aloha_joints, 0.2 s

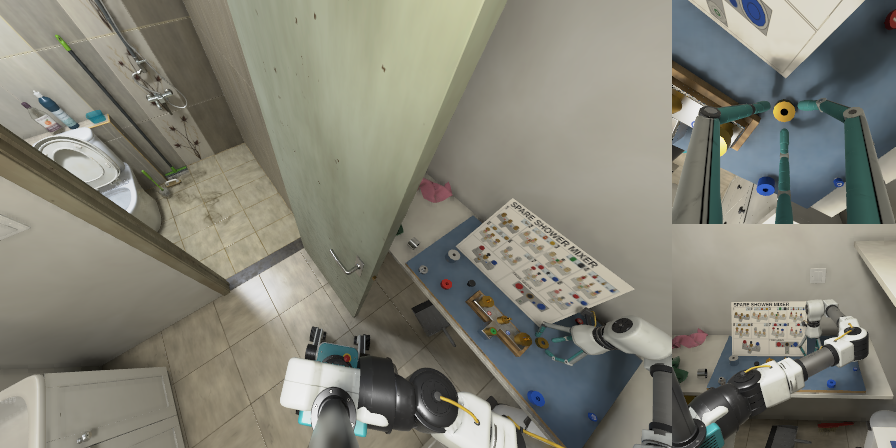R joints 80 110 -86 76 -84 83 -84, 250 -753 901, 0 0 -100, -65 -76 0, 49, tips 0 -30 199, 27 15 199, -26 16 199. Torso joints 322. Base. Camera 90 -3 1831, 50 8 -86, 15 -99 -1
[1.403, 1.923, -1.497, 1.331, -1.472, 1.449, -1.463, 0.28, 0.000, -0.030, 0.199, 0.027, 0.015, 0.199, -0.026, 0.016, 0.199, 0.322, 0.000, 0.000, 0.000]

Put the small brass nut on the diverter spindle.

[1.396, 1.916, -1.540, 1.325, -1.457, 1.400, -1.466, 0.23, 0.000, -0.026, 0.199, 0.023, 0.013, 0.199, -0.023, 0.013, 0.199, 0.322, 0.000, 0.000, 0.000]
